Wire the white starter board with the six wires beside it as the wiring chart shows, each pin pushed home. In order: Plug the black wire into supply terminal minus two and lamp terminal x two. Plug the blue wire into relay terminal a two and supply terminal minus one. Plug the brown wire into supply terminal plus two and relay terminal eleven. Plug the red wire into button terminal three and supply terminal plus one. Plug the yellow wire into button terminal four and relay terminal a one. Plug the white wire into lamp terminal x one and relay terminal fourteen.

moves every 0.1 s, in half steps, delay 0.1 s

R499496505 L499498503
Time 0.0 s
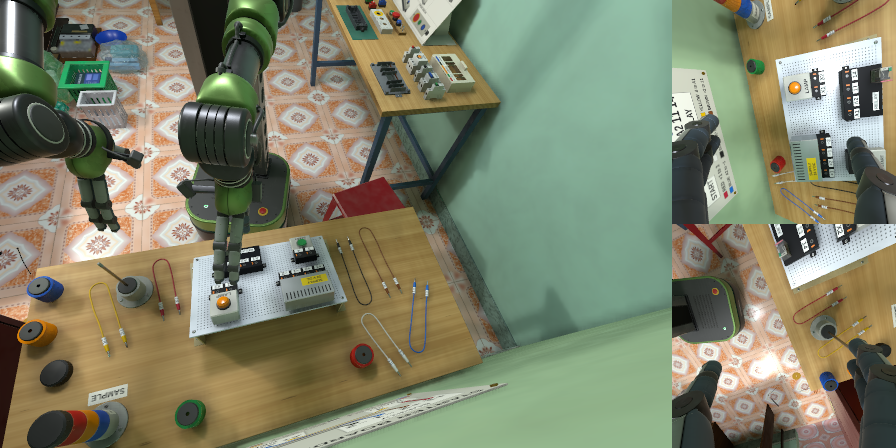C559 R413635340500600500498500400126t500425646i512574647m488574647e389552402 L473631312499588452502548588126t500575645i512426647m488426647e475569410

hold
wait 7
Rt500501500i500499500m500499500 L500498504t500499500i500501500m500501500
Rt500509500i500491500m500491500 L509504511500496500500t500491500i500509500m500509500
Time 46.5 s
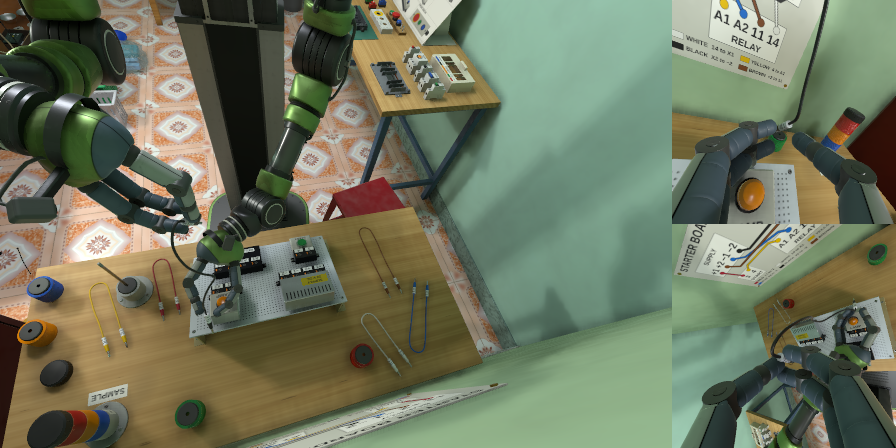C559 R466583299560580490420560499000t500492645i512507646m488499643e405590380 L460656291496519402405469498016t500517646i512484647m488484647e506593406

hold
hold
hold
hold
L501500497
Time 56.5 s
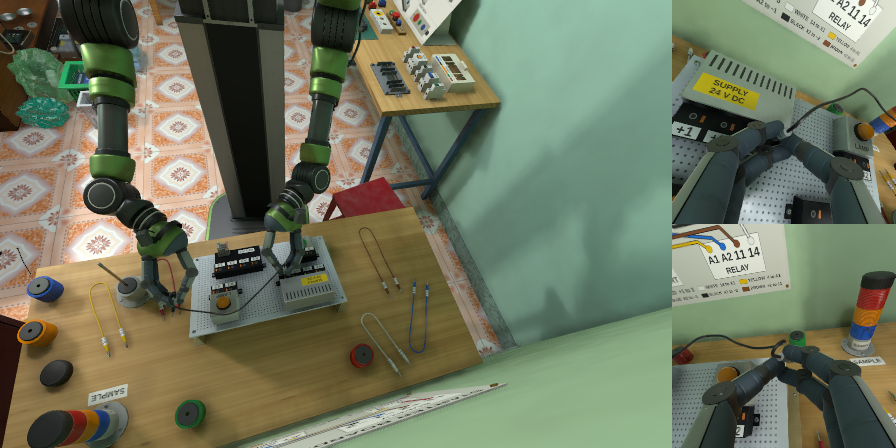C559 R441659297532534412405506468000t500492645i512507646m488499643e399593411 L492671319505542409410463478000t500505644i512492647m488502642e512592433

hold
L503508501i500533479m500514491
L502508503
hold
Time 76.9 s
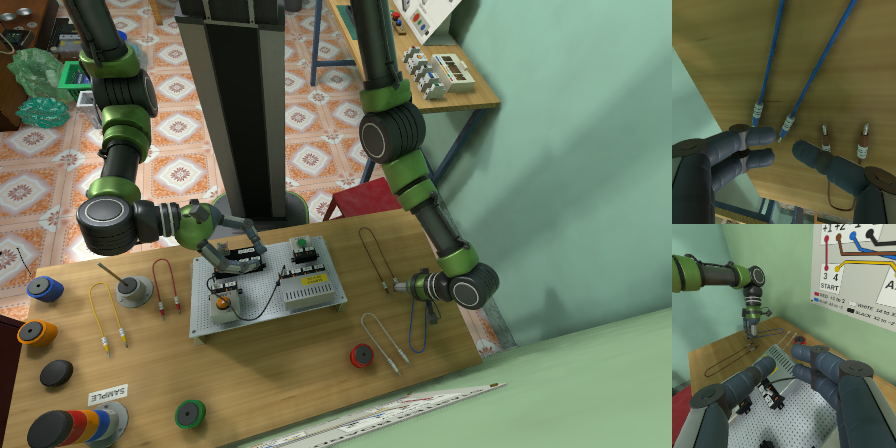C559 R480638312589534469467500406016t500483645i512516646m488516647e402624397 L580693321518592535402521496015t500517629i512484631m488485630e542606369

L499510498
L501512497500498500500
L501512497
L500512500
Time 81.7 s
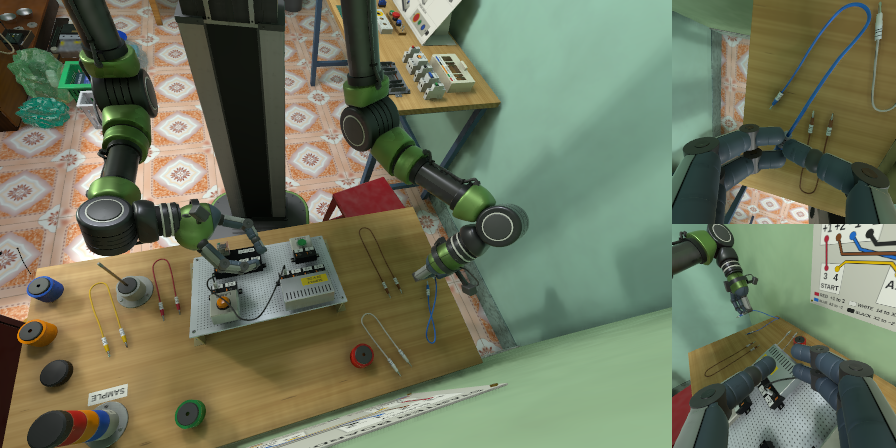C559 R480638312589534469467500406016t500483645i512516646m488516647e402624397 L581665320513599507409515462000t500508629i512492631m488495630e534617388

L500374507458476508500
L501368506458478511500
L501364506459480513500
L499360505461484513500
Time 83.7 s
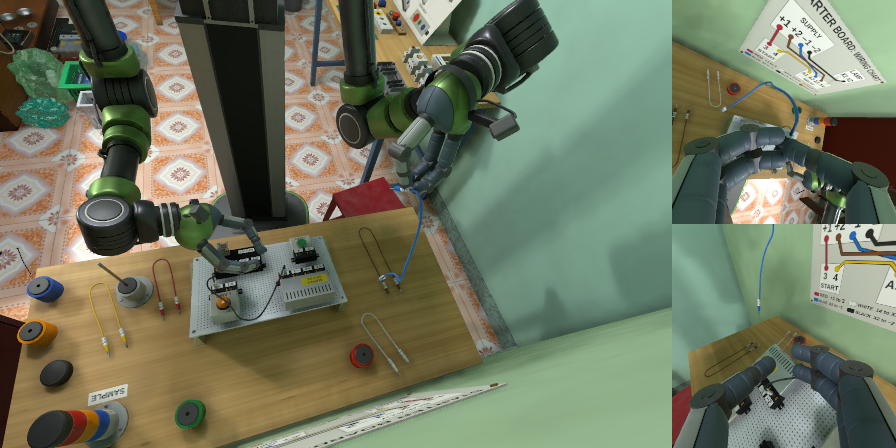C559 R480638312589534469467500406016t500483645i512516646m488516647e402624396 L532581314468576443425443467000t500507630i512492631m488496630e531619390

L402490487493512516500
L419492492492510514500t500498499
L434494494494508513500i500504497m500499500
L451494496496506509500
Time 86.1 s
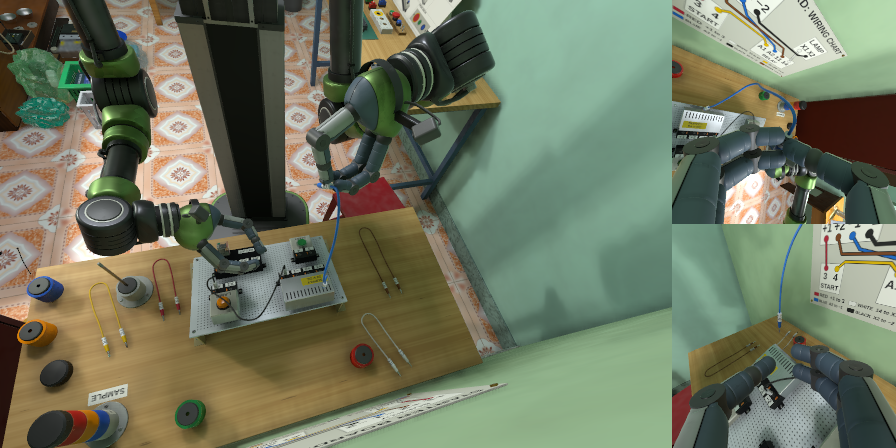C559 R480638312589534469467500406016t500483645i512516646m488516647e402624396 L507578311453567442431432477000t500508630i512492631m488495630e521621394

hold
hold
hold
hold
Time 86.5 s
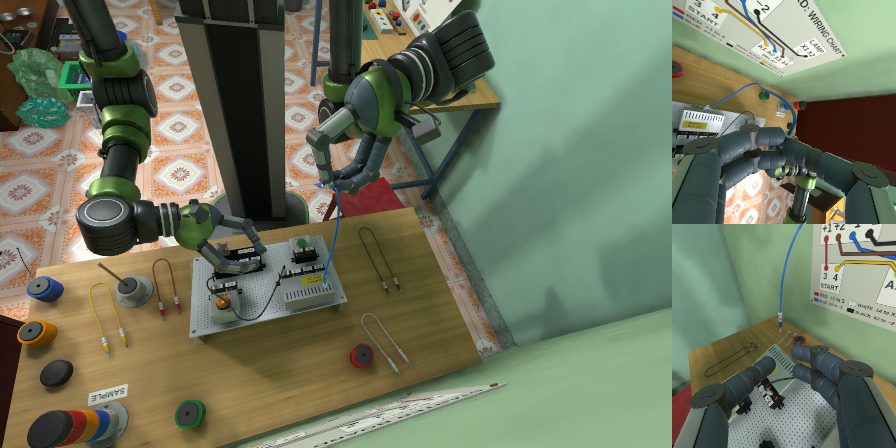C559 R480638312589534469467500406016t500483645i512516646m488516647e402624396 L507578311453567442431432477000t500508630i512492631m488495630e521621394

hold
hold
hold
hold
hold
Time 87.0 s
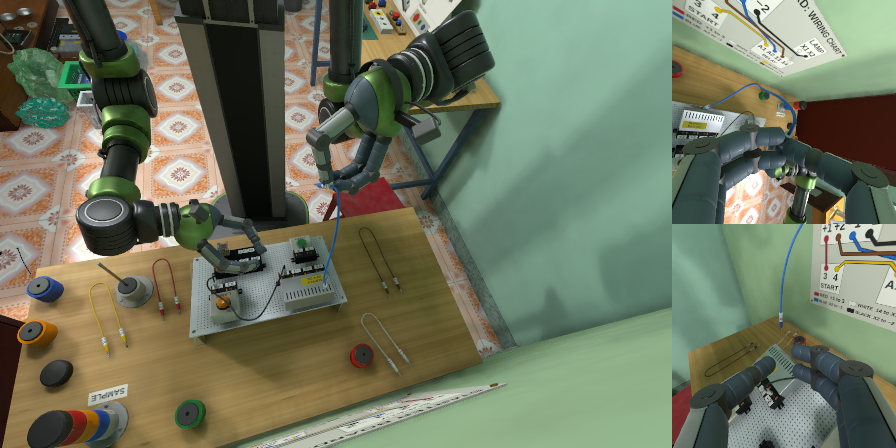C559 R480638312589534469467500406016t500483645i512516646m488516647e402624396 L507578311453567442431432477000t500508630i512492631m488495630e521621394

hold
R504500502503506501500
R511500503507512500500
R521502504513522499500
R531502505520530498500
R536504507522538499500
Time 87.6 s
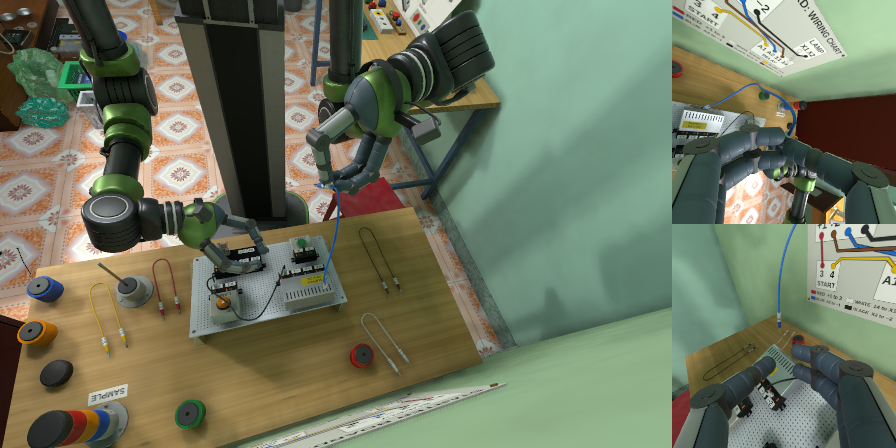C559 R481639312587536465461504408016t500483645i512516646m488516647e402624398 L507578311453567442431432477000t500508630i512492631m488495630e521621394

R539504507524540498500
R538504506524542498500
R538504506524540498500
R540504505524540498500
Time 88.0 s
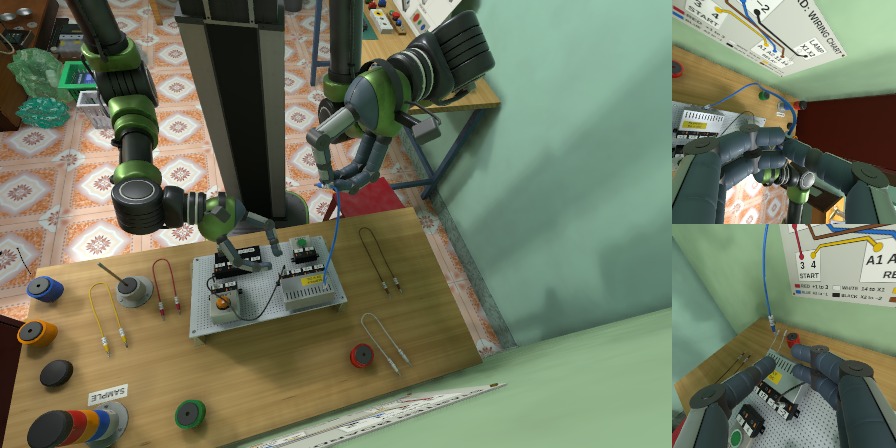C559 R487640312578541452442516420016t500483645i512516646m488516647e400625404 L507578311453567442431432477000t500508630i512492631m488495630e521621394

R540506505524540498500
R540504505524540498500
R538504506524542498500
R538504506524542498500
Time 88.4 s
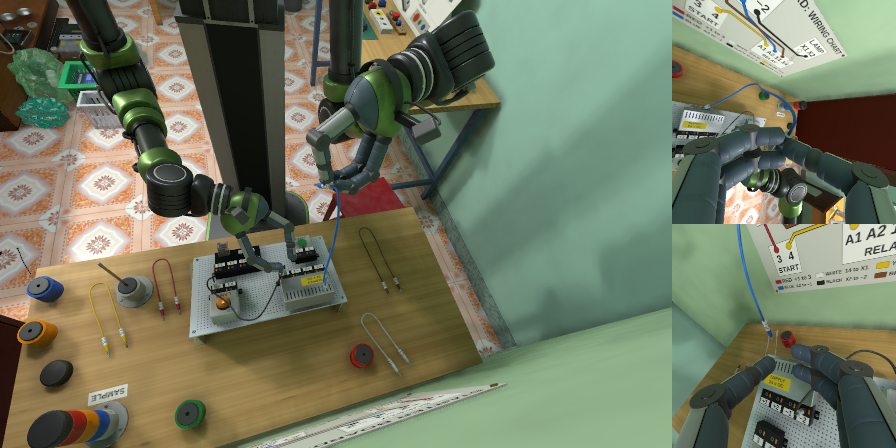C559 R494641312566547442426526438016t500483645i512516646m488516647e399624407 L507578311453567442431432477000t500508630i512492631m488495630e521621394

R540504505524542498500
R540502505524540498500
R541502504524540498500
R541502504524540498500
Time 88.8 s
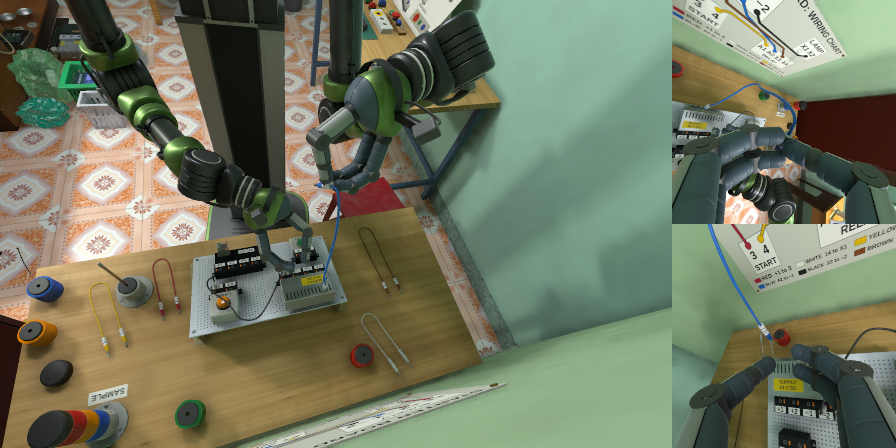C559 R500642312551556435414534462016t500483645i512516646m488516647e399625406 L507578311453567442431432477000t500508630i512492631m488495630e521621394

R541502504524540498500
R540502505524540498500
R540502505524540498500
R537502504523538496500
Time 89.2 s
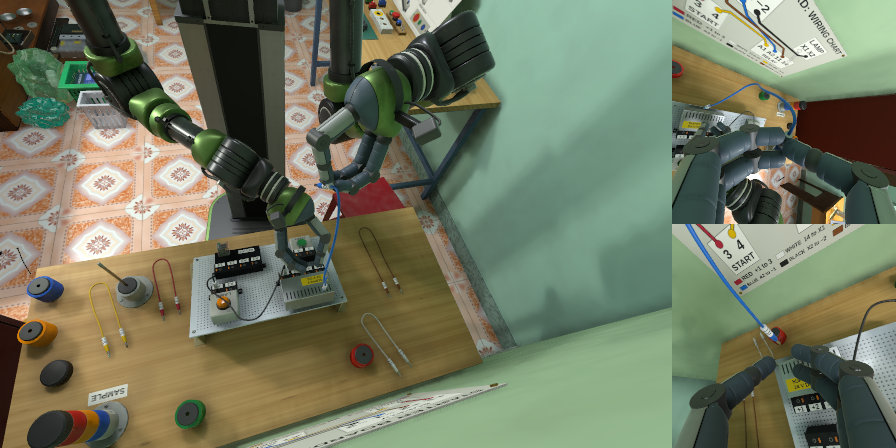C559 R507643312537565433409539487016t500483645i512516646m488516647e404624402 L507578311453567442431432477000t500508630i512492631m488495630e521621394

R534502503521534497500
R524500502515528498500
R517498502511520498500
hold
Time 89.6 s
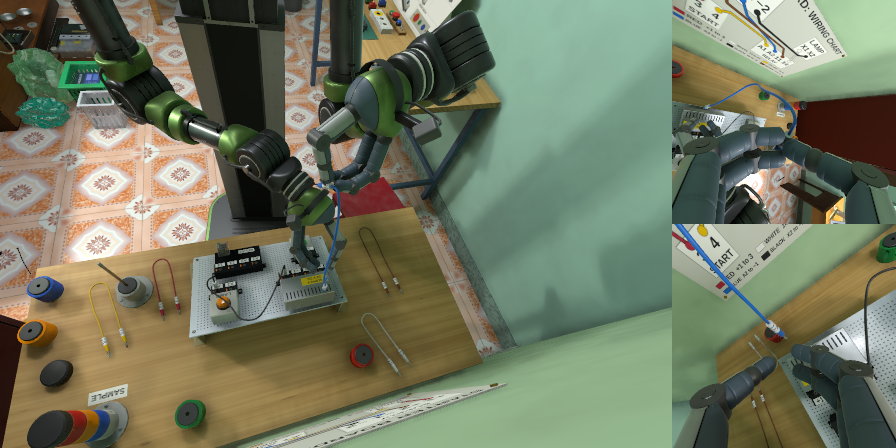C559 R513644313525572435409540510016t500483645i512516646m488516647e411624398 L508578311453567442431432477000t500508630i512492631m488495630e521621394

hold
hold
hold
R497500488501500502500
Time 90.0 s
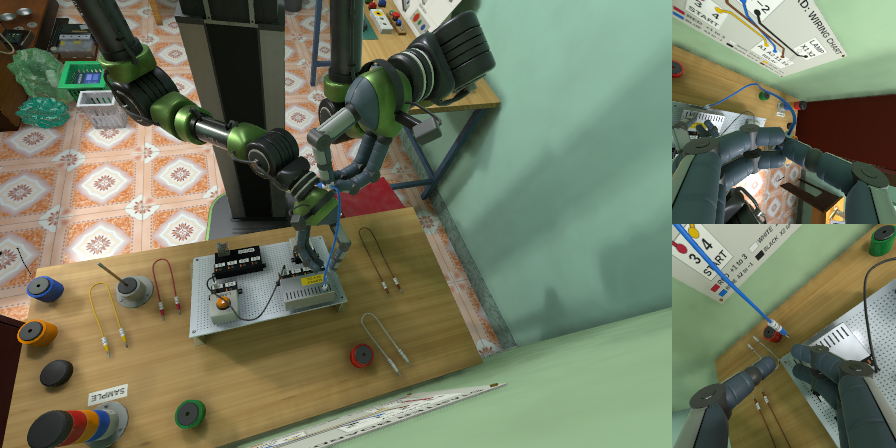C559 R514644313522573436410540515016t500483645i512516646m488516647e413623397 L508578311453567442431432477000t500508630i512492631m488495630e521621394

R497498474503500505500
R496498465504500507500
R495496468504500507500
R495498480
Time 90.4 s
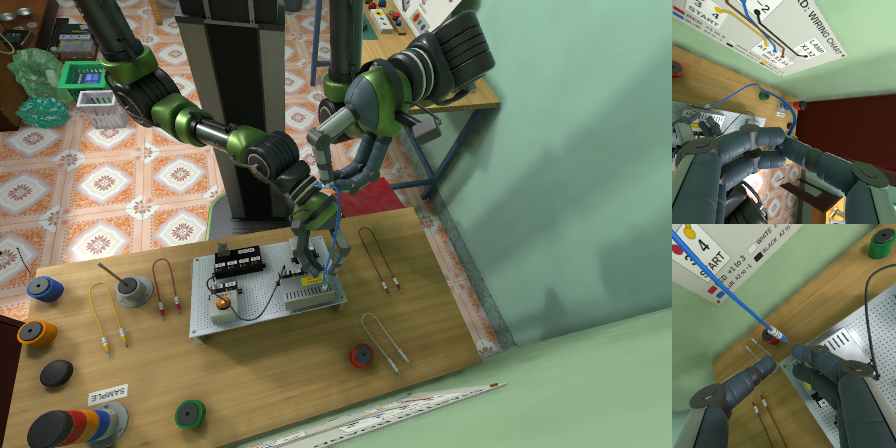C559 R513644309521575437409538516016t500483645i512516646m488516647e415623395 L507578311453567442431432477000t500508630i512492631m488495630e521621394

R497498490
hold
hold
hold
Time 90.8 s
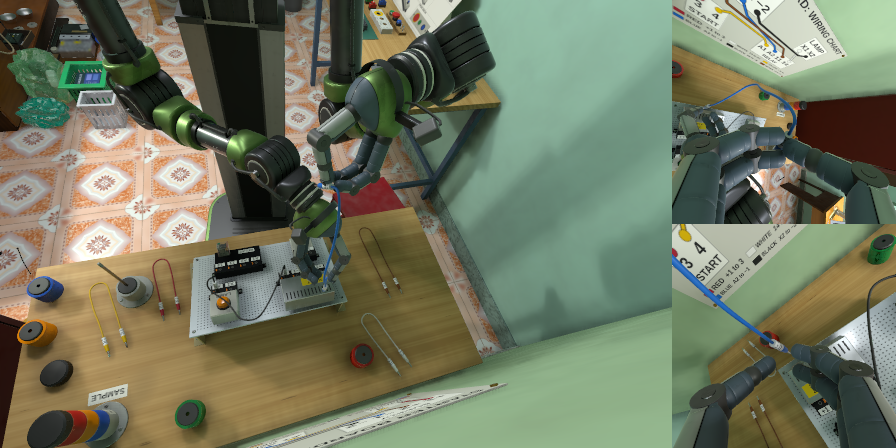C559 R513644306519576438408536516016t500483645i512516646m488516647e417622393 L508578311453567442431432477000t500508630i512492631m488495630e521621394

hold
R499498498
R500498493
R502498487498500501500
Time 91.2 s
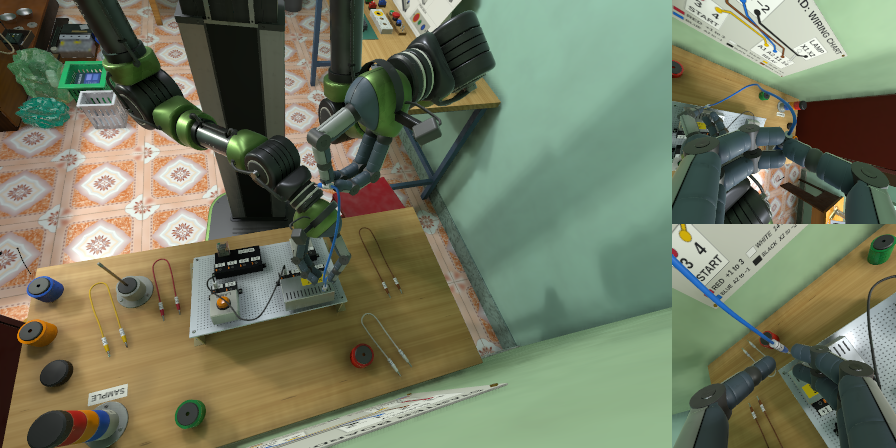C559 R513644306519576438408536516016t500483645i512516646m488516647e417622393 L508578311453567442431432477000t500508630i512492631m488495630e521621394

R503500485
R503500485
hold
R500498496499500498500
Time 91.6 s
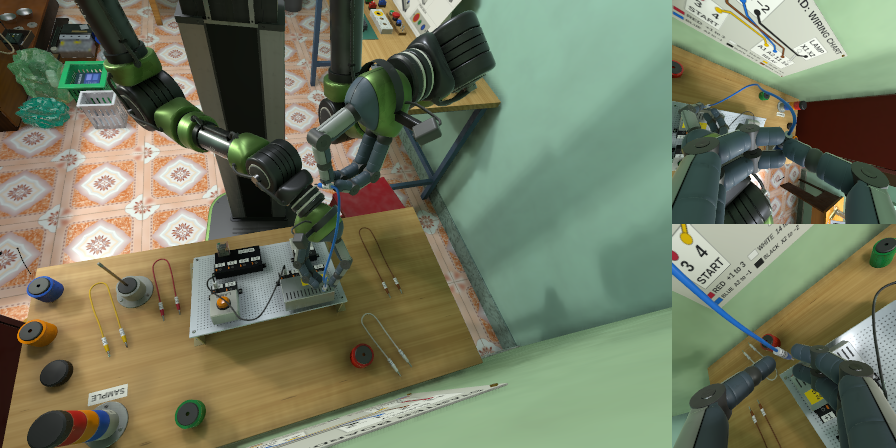C559 R514644304518576437408536516016t500483645i512516646m488516647e418622392 L508578311453567442431432477000t500508630i512492631m488495630e521621394

hold
R498498501
Rt500503500i500497500m500496500
Rt500504500i500496500m500495500
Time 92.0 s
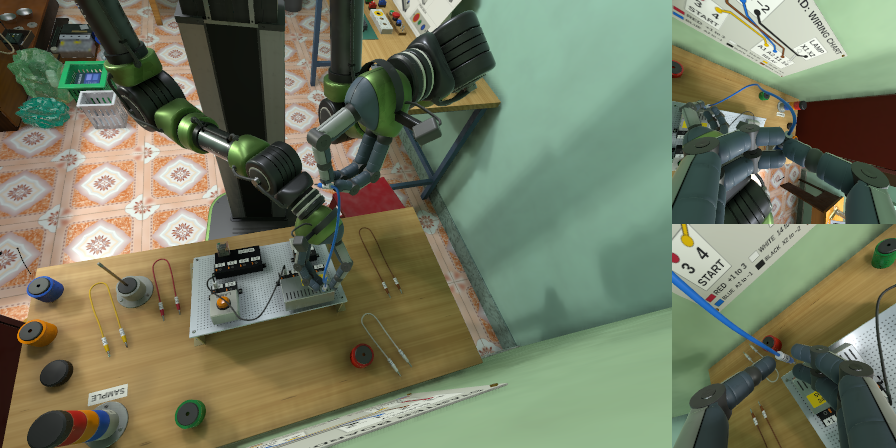C559 R514644303519575437408536516016t500483645i512516646m488516647e418622391 L507578311453567442431432477000t500508630i512492631m488495630e521621394

Ri500496500m500495500
Rt500504500i500496500m500495500
Rt500504500i500496500m500495500
Rt500504500i500496500m500495500
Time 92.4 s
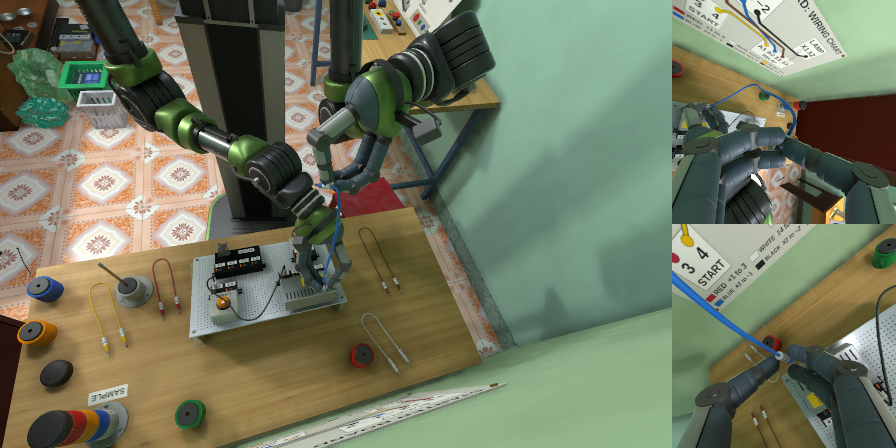C559 R514644303519575437408536516006t500487645i512511646m488510647e418622391 L508578311453567442431432477000t500508630i512492631m488495630e521621394

Rt500504500i500496500m500495500
Rt500501500i500499500m500499500
Rt500506497i500494497m500495497
Rt500513493i500489494m500491494
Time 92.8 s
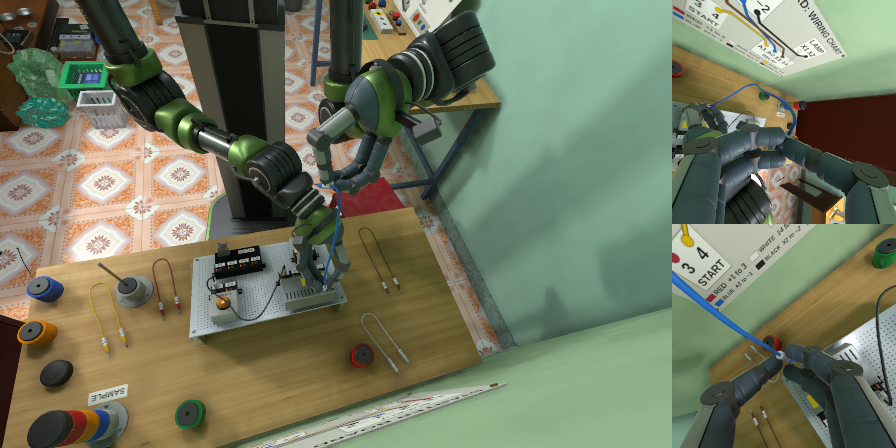C559 R514644303519575437408536516001t500490645i512510647m488506647e418622391 L508578311453567442431432477000t500508630i512492631m488495630e521621394

Rt500517491i500485493m500488494
Rt500515492
Rt500513494i500485493
Ri500484492
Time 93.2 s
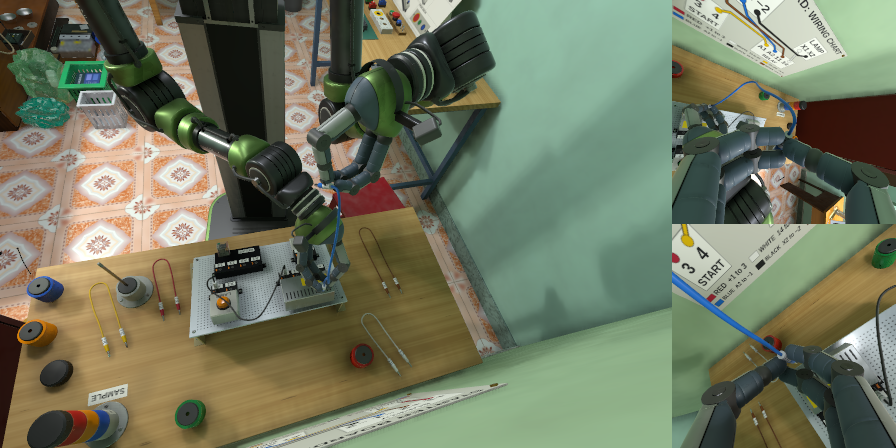C559 R514644303519575437408536516000t500494643i512509646m488500644e418622391 L508578311453567442431432477000t500508630i512492631m488495630e521621394

hold
hold
R488492503502500499500 L494506490497502499500
R477484504503498498500 L489514477494504497500
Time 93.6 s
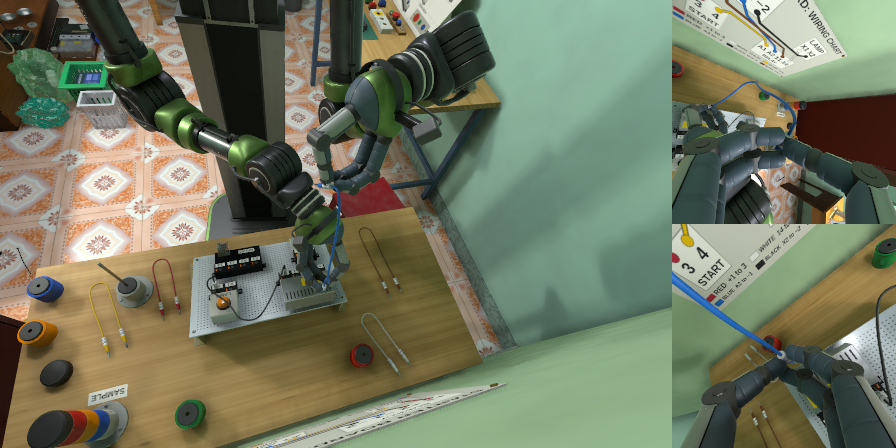C559 R514644303519575437408536516000t500494643i512509646m488500644e418622391 L508578311453567442431432477000t500508630i512492631m488495630e521621394

R455472506507498496500 L477530453487508494500
R435460508509498492500 L466546434482512492500
R417448512513496490500 L457564423474516487500
R407438515516494488500 L450576423470518485500
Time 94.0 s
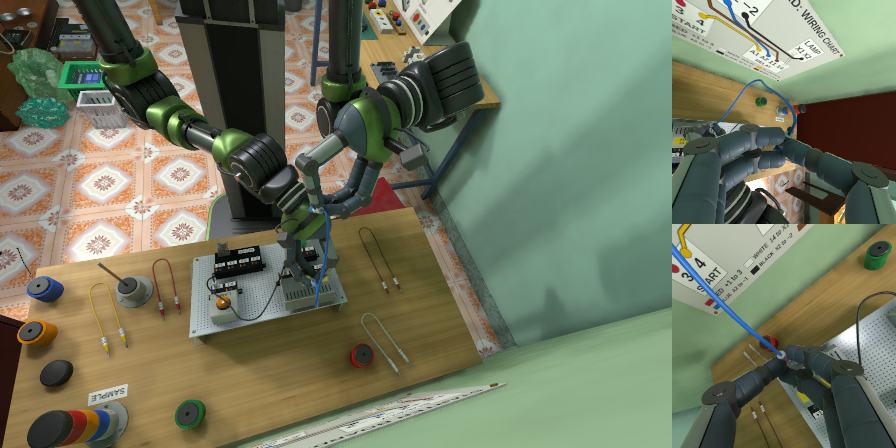C559 R507639304522577440409538516000t500494643i512509646m488500644e415623393 L504584303452564440428432486000t500508630i512492631m488495630e520622394

R402432515518492487500 L450582434465520483500
R401428514517490485500 L453582444464520482500
R402424511517488485500 L460578451461520481500i500504498m500501500
R405420507518486483500 L465576451461520481500
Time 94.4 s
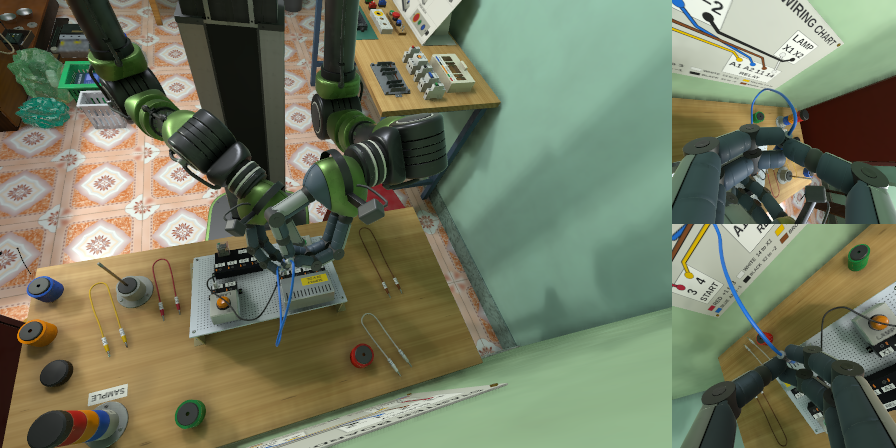C559 R491629306531581449412544516000t500494643i512509646m488500644e407624397 L496597291450556434421439507000t500508630i512492631m488495630e516622396

R410418501519486482500 L464576449461520481500
R416412496520484479500t500512494i500483492 L458580448462522483500
R426406488522480478500 L449582456461522481500
R437402483521478476500 L441584470464522482500
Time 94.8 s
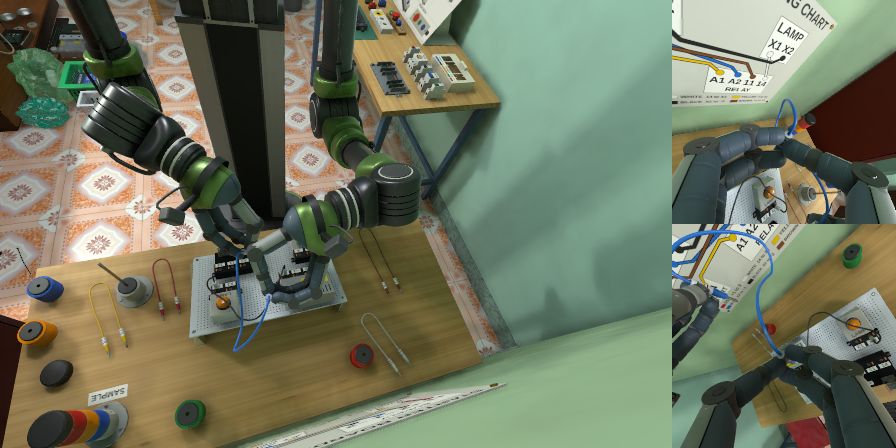C559 R477615307544581461416552514000t500494643i512509646m488500644e404624397 L490610282447546429418451529000t500508630i512492631m488496630e515622396

R454400476521476476500 L432584491464524482500
R469404474520476475500 L425582511464524482500
R481410472518478476500 L424576528467522482500
R491420473516480479500 L426568541469520483500
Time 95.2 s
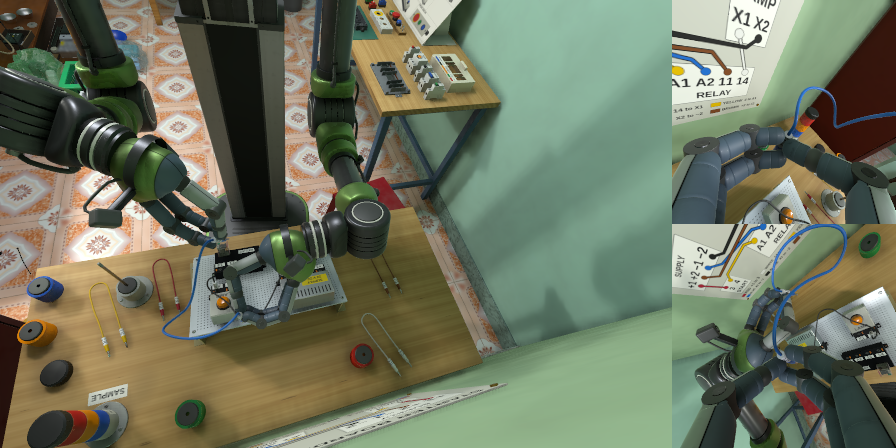C559 R470599303559577477422562509000t500494643i512509646m488500644e406622384 L479624281442537427419467548000t500508630i512492631m488496630e513623397

R496434477513484483500 L437556543473516486500
R501446481511486487500 L449546539478514490500
R501460486507490489500 L463532531484510493500
R501472490 L475522524490508494500t500499499i500503498
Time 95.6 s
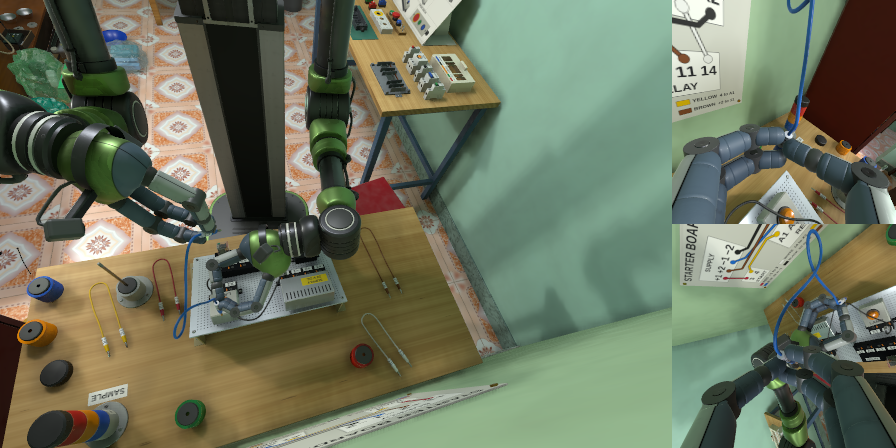C559 R470588299568572489428569507000t500494643i512509646m488500644e407618371 L468633287438530428422481559000t500508630i512492631m488496630e511624403

R500484496502496496500 Li500501500
Rt500511495i500482491 Lt500501500i500499500m500499500
L498500504t500502500i500498500m500497500
Lt500504500i500496500m500496500
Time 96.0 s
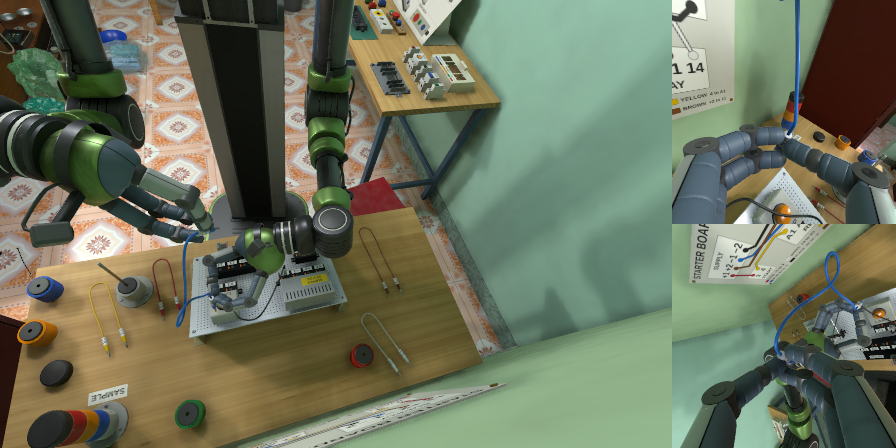C559 R470586298570571492429571507000t500494643i512509646m488500644e407616367 L466635289437529428423485562000t500508630i512492631m488495630e510624405

Lt500508500i500492500m500491500
Lt500508500m500491501
hold
hold
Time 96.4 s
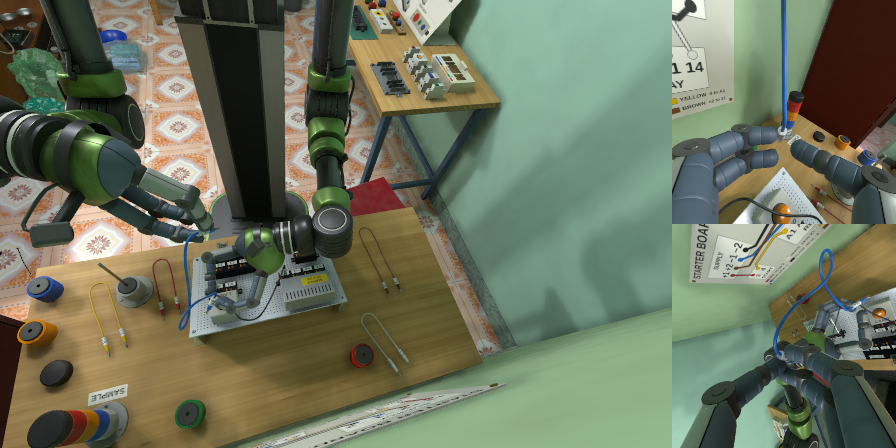C559 R470586298570571492429571507000t500493644i512509646m488500644e407616367 L466635289437529428423485562013t500516630i512485631m488487630e510624405

Li500500499m500498500
hold
hold
L502498503
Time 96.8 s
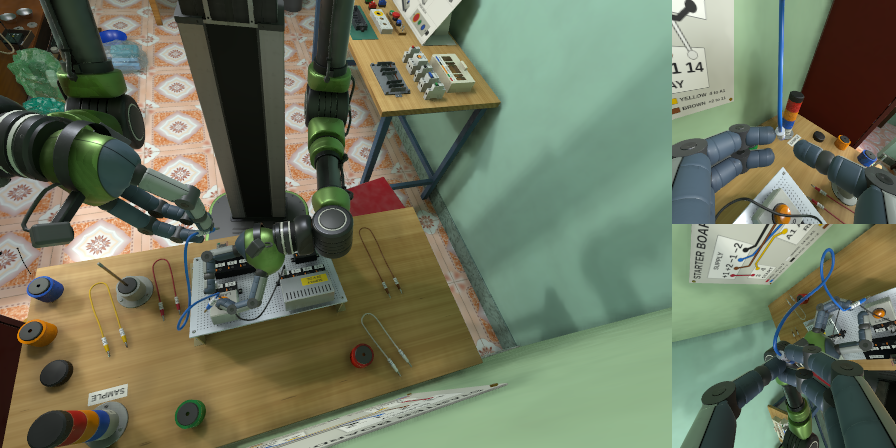C559 R470586298570571492429570507000t500493644i512509646m488500644e407616367 L466635289437529428423485562016t500517630i512484630m488484631e510624405

L508496509
L518492522
L534488543499500498500
L552488562497500495500
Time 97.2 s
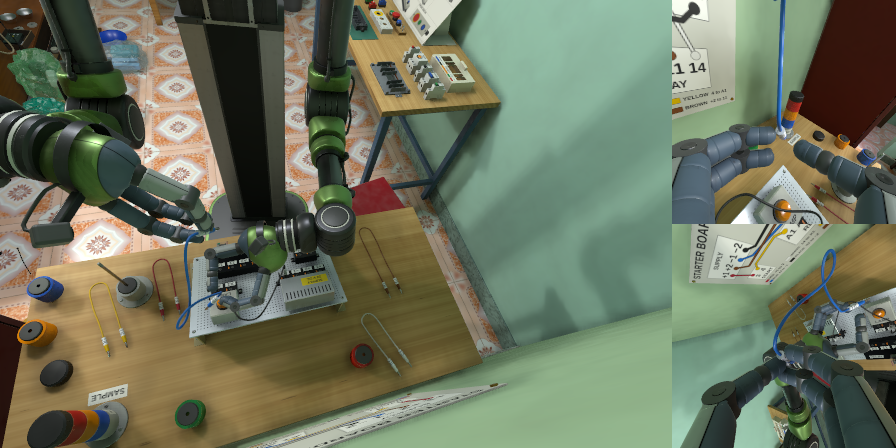C559 R470586298570571492429571507000t500493644i512509646m488500644e407616367 L468634291437529428423485562016t500517630i512484630m488484631e511624406

L569496578495500491500
L578506586495502487500
L577514585494502485500
L570516577495502484500
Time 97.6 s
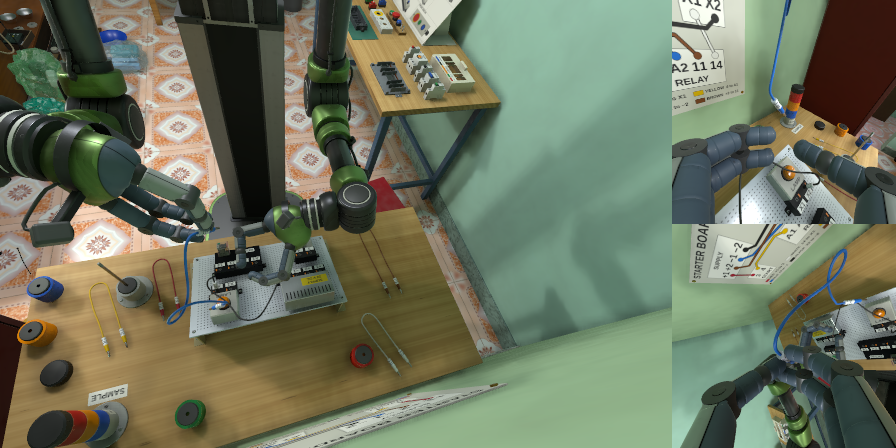C559 R470586298570571492429571507000t500493644i512509646m488500644e407616367 L479634303438531428423490563016t500517630i512484630m488484631e510625415

L558516563496502486500
L546512552496502489500
L534510538
Rt500511495i500481490m500493496 L523506528499500494500
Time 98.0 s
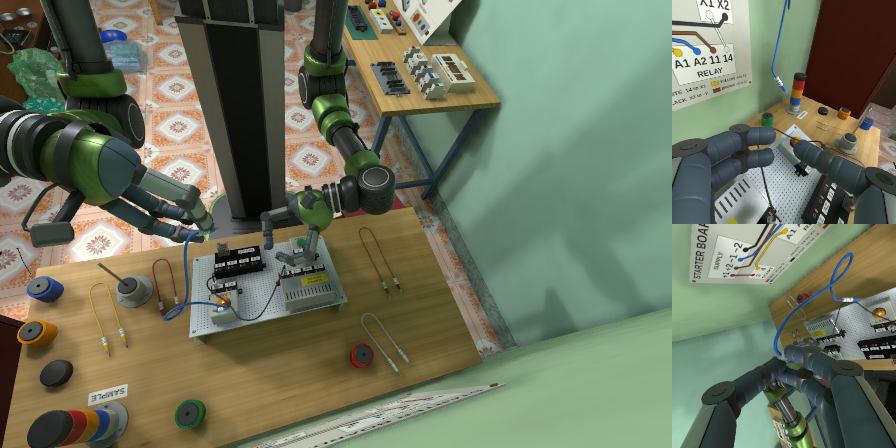C559 R470586298570571492429571507000t500493644i512509646m488500644e407616367 L489637313439533428423498564016t500517630i512484630m488484631e507624423

hold
hold
hold
L499500503
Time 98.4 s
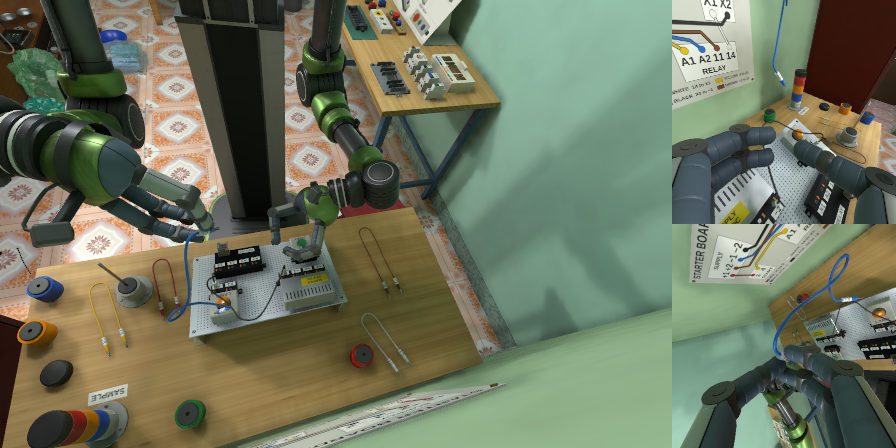C559 R470586298570571492429570507000t500493644i512508646m488500643e407616367 L491637315440534427423500563016t500517630i512484630m488484631e506624425

hold
hold
hold
hold
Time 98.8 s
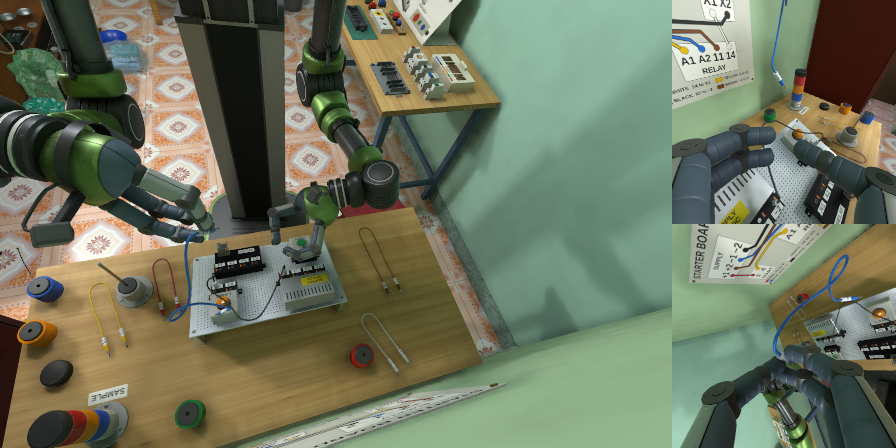C559 R470586298570571492429570507000t500493644i512508646m488500643e407616367 L491638315440534427423500563016t500517630i512484630m488484631e506624425

Lt500501501i500499501m500499501
Lt500510508i500491508m500491508
Lt500529517i500471517m500471517
Lt500543516i500454516m500454516
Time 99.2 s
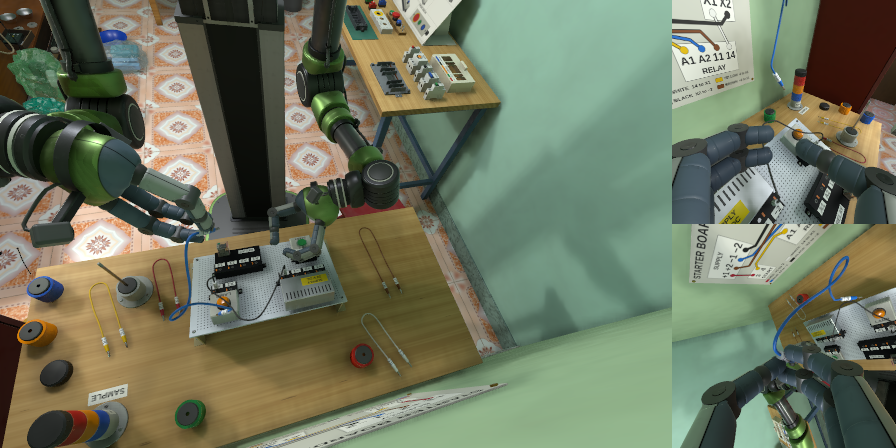C559 R470586298570571492429570507000t500493644i512508646m488500643e407616367 L491638315440534427423500563026t500522634i512480635m488480635e506624425

Lt500544509i500456509m500456509
Lt500529501
Lt500518497i500483497m500483497
Lt500508498
